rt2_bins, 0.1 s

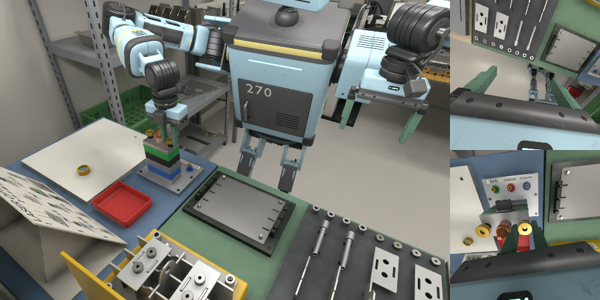R 410 -228 172, 0 0 -100, -3 100 0, 27. L 371 290 343, 0 0 -100, 0 -100 0, 110. Base. Camera 950 191 648, -73 -31 -61, -42 91 3

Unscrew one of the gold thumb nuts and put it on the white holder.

0 128 128 128 128 128 171 255 128 128 128 128 128 128 0 128 128 128
